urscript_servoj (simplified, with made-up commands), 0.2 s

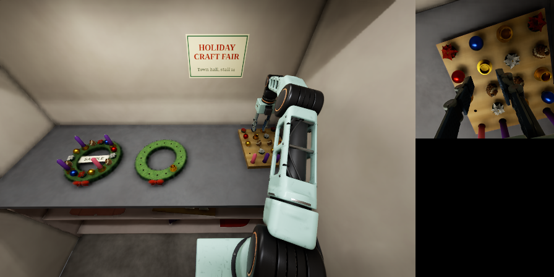R joints 19 63 10 49 -9 68 -12, 679 -175 120, 0 0 -100, 1 -100 0, 46. Torso joints 389. Base. Camera 1 135 726, 70 0 -72, -1 -100 0
servoj([0.3349, 1.0982, 0.1684, 0.8607, -0.1560, 1.1934, -0.2078])
rq_move(171)
set_torso([0.389])
set_base([0.000, 0.000, 0.0000])

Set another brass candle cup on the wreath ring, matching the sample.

servoj([0.3312, 1.1312, 0.1654, 0.8431, -0.1572, 1.1775, -0.2074])
